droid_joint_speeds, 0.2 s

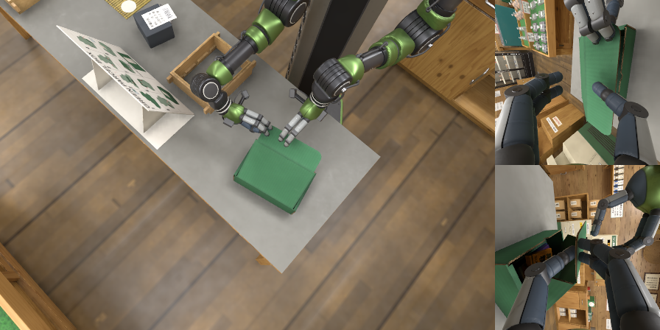R joints 38 -6 88 39 -96 -110, 411 -230 176, 32 93 -15, 6 14 99, 0, tips 0 -7 144, 12 8 146, -12 6 146. L joints -49 6 100 -2 -98 12, 449 -163 229, 59 -45 -67, -54 40 -74, 44, tips 0 31 145, 12 -30 146, -12 -30 147. Torso joints 801. Base. Camera 831 -288 1167, -29 1 -96, -12 99 5

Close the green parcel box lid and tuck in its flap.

[0.00, -0.01, 0.04, -0.02, -0.08, 0.11, 1.00, 0.000, -0.087, 0.046, 0.000, 0.078, 0.035, 0.000, 0.058, 0.023, 0.00, 0.00, 0.00, 0.00, 0.00, 0.00, 0.65, 0.000, 0.000, 0.000, 0.000, 0.000, 0.000, 0.000, 0.000, 0.000, 0.000, 0.000, 0.000, 0.00]
